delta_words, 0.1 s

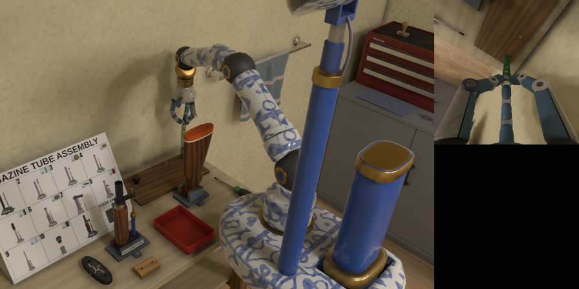R -64 910 1556, 0 100 1, -73 -1 68, 12, tips 0 -14 145, 12 7 145, -12 7 145. Base. Camera 1095, 4 54 84, 100 -7 0

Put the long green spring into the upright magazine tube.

R right 0 close 12t500519489i476486483m524487483 B500500500
